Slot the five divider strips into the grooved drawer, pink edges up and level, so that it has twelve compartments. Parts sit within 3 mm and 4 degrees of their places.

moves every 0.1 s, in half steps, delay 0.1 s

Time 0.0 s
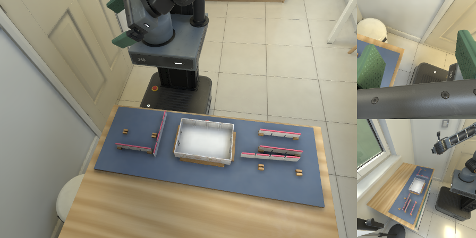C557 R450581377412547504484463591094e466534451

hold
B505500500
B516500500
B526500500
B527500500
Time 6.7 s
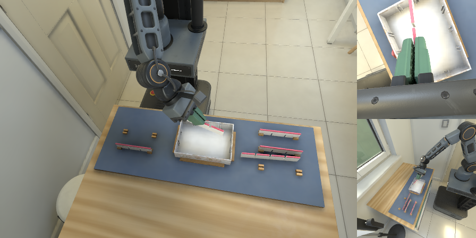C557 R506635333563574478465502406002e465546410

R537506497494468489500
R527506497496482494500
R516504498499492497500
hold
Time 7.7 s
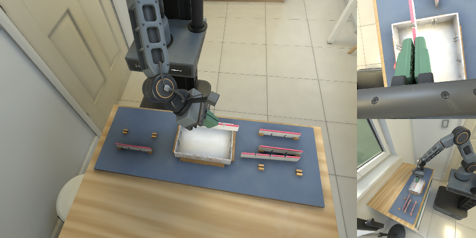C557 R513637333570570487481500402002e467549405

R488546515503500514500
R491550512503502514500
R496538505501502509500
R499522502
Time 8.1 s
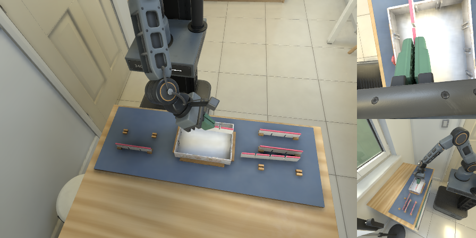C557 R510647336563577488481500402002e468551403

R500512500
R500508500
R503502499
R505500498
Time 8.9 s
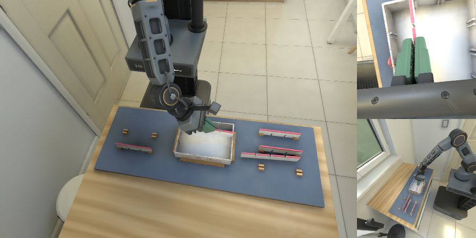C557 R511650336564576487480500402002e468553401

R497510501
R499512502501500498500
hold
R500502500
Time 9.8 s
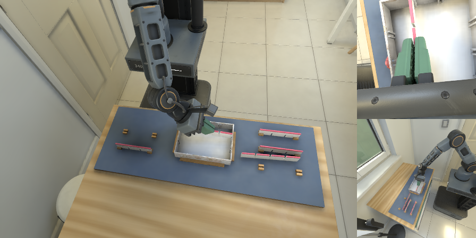C557 R511653336566574487481500402002e468554400

R500520500
R500518500
R500518500
hold
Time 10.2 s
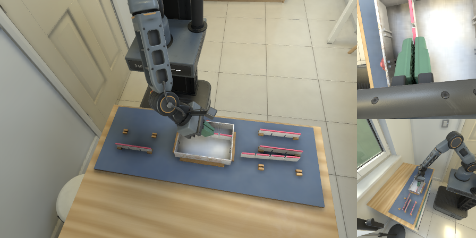C557 R511656336566574487480500402002e468556398

hold
hold
R500508500500500500500
R500506500500500496500
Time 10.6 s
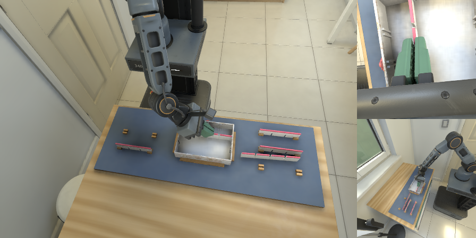C557 R511657336567573487480500402002e468557397

R500506500500500496500
R500504500500500496500
hold
hold
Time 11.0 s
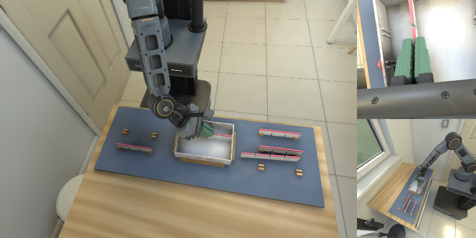C557 R511658336570570486481500402002e468557396

R500502500500500500512
hold
hold
hold
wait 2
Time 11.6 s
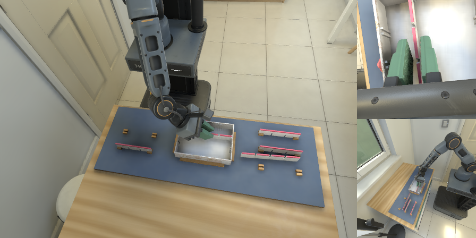C557 R511658336570570486481500402014e468558396

R500496500
R499482502
R502466501498500499507
R510442495496498499500
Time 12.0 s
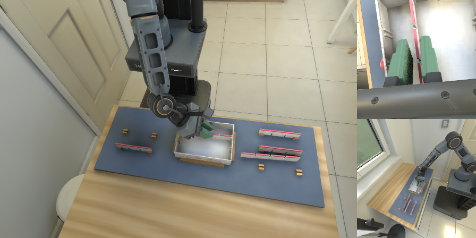C557 R511654336570570486480500402014e467555398

R523426490494496498519
R547430479
R569444471501496498524
R583460463503494499500
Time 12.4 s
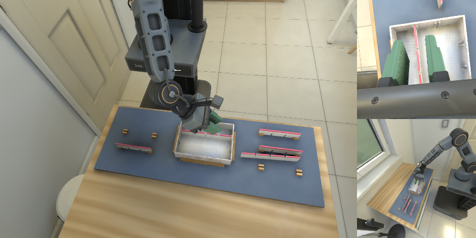C557 R520640332571569486483498401034e470552403

R586474460504496500500
R588482461504498500500
R590488462505498498500
R588492461
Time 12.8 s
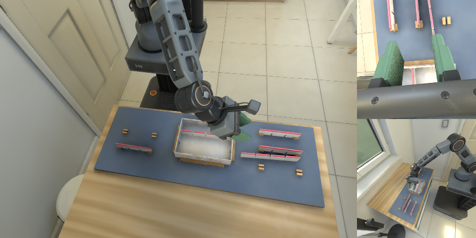C557 R540635323572569491486502401040e479559397

R581496463
R565498471498498499500
R544500481497498497500
R526500489497498497500
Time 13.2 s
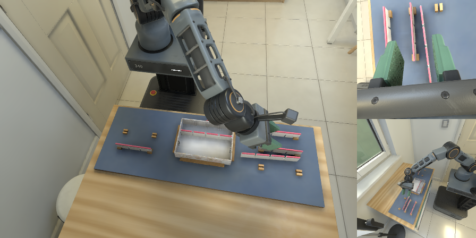C557 R554635317573568492487501401040e486568393

R514500492
R506498496498500499500
hold
hold
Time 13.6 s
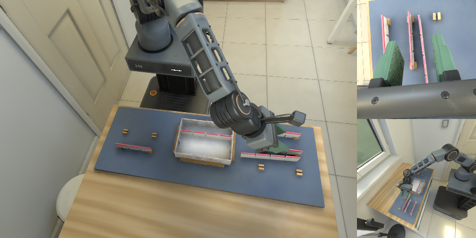C557 R556634316573568491488500401040e487570392

hold
R500500500500500500472
hold
hold
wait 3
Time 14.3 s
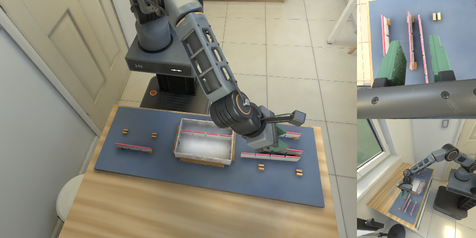C557 R556634316573568491488500401028e487570392

hold
hold
R500502500
R504512500
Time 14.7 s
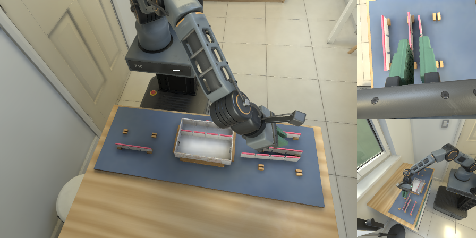C557 R556635316573568491488500401012e487570392

R510528497
R512550496
R512566496
R507574498
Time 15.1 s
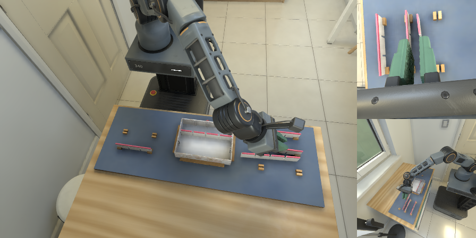C557 R558645315573568491488500401012e489576389

R503572499
R500558500
R500540500
R500520500
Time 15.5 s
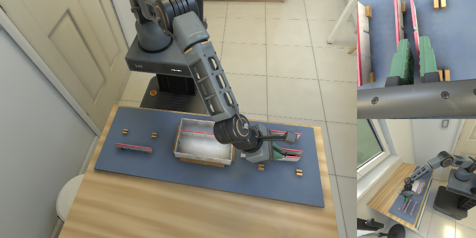C557 R559657315573568491488500401012e491583386

hold
hold
R497500501500500500488
hold
R500500500
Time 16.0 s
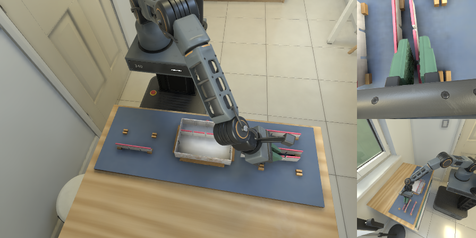C557 R558658315573568491488500401012e491583386

hold
hold
hold
hold
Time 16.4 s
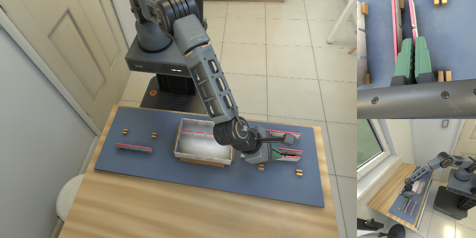C557 R559658315573568491488500401003e491583386

hold
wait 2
R500484500
R498464499
R493438502498502499500
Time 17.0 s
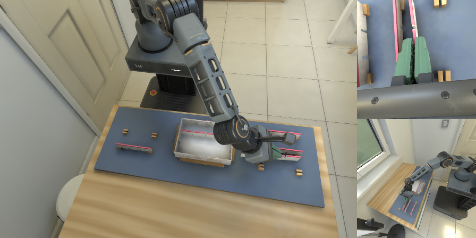C557 R559655315573568491488500401002e490581387

R481424504
R453430510
R425448516499500502500
R411466519
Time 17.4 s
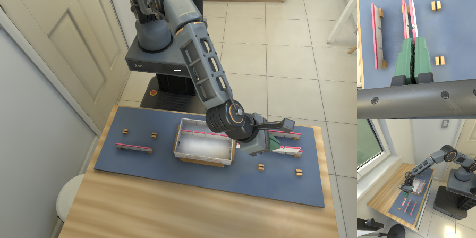C557 R549641317573568489487499401002e484568392

R407480520
R402492520500500500500
R401498522500502500500
R407502520500504500500
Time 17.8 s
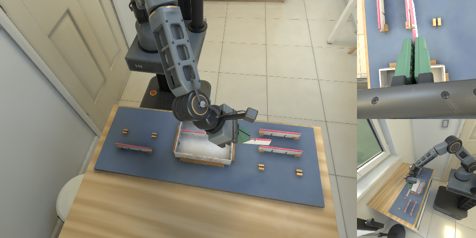C557 R528638322573568488485498401002e474558397

R414506518500504500500
R432510515503504499500
R453510510503504499500
R473506504502504501500
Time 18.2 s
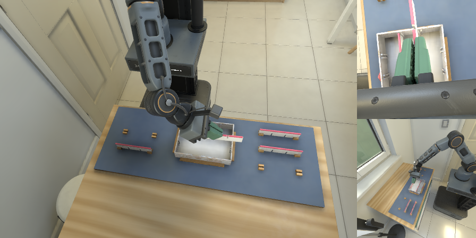C557 R513639325573567486482499402002e467555399

R484504502502504501500
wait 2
R500500500
hold
R499502502
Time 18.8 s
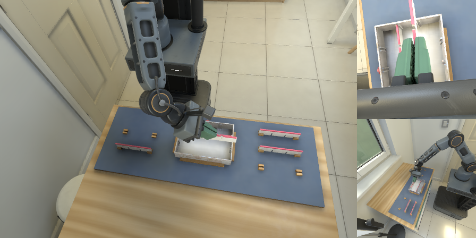C557 R511640325572567486481500402002e466554399

R493512502501500503500
R489524500500500504500
R489532500500500506500
R491534501502500507500
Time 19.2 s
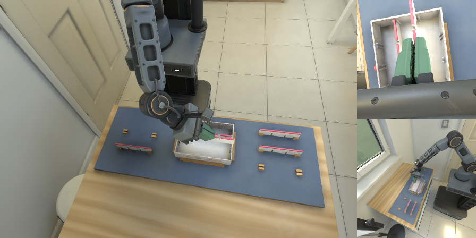C557 R509644325570570486481500402002e466556398

R496528500
R498520499
R500510500
R502506501
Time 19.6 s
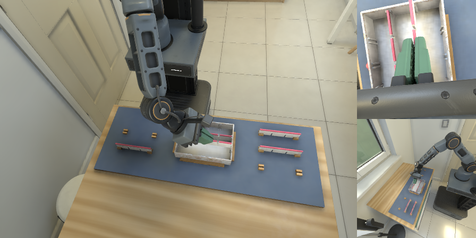C557 R509649325569571486481500402002e466558396

R504504500
R506502500
R504502500499500497500
R500502500500500496500
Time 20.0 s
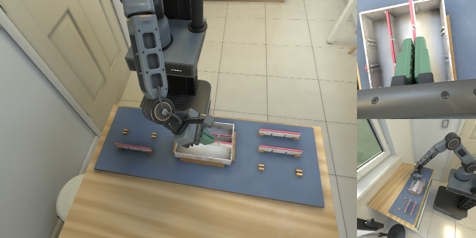C557 R510649325569571486480500402002e467558395

R498504499500500494500
R498508499498500495500
R498510499499500497500
R499512502
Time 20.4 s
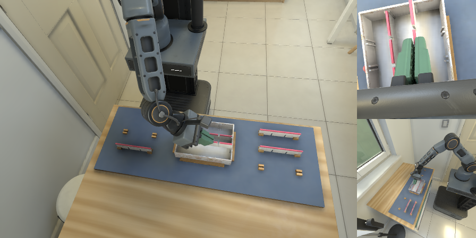C557 R509651325572568486481500402002e466559394

R499516502
R500520500
R500522500
R500520500
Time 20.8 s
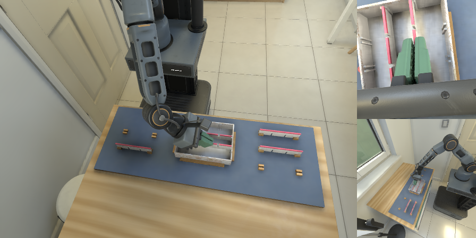C557 R509655325572568486481500402002e466561393

R500516500
R500512500
hold
hold
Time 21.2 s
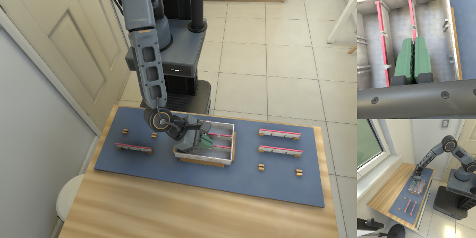C557 R509658325572568486481500402002e467563391

R500502500500500500512
hold
hold
hold
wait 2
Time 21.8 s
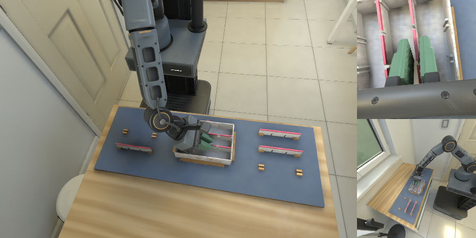C557 R509658325572568486481500402014e467563391

R498496499
R498482499
R502464501500500500507
R513440499496500499500
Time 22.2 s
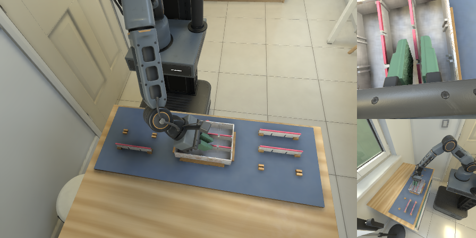C557 R509655325572568486481500402014e466561393

R529426498494498500519
R553430497
R578446494500500500521
R593462493
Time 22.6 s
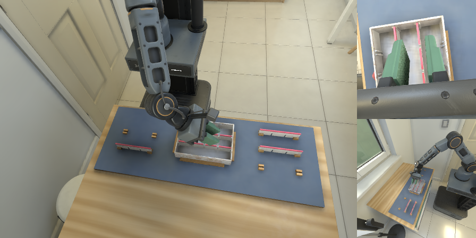C557 R518641325572567484481497402033e470555399

R599472493503500499500
R601482494
R599488493503502499500
R597492494503504497500
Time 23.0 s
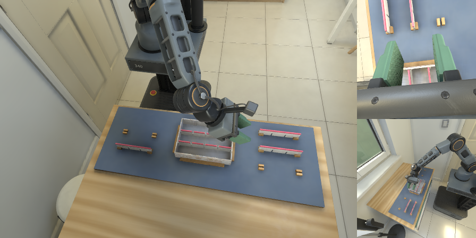C557 R540636323572568486481499402040e480559398

R590496494
R571498493501500498500
R551498496499498497500
R530498499
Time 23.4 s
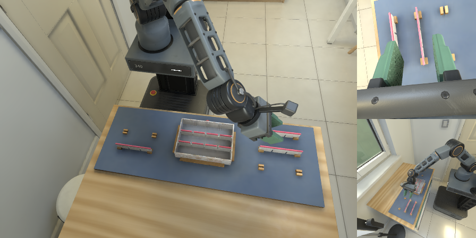C557 R557635322573567486480501402040e487564397

R515500499499498497500
R505500498
hold
hold
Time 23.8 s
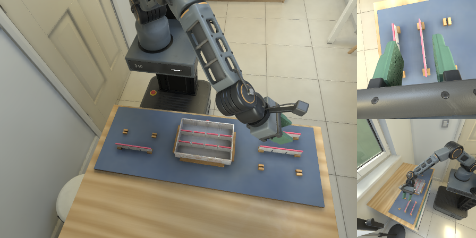C557 R560634321574566486481501402040e488565396

hold
R509510499500500500478
R519524496
R528546494
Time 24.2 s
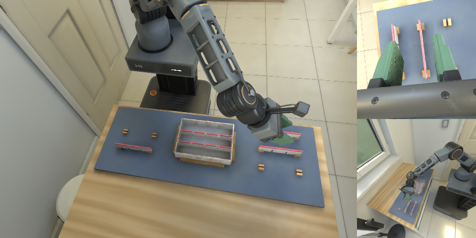C557 R562637321574566486481501402040e490567395

R533562491
R524574494
R511574498498502499500
R503560499
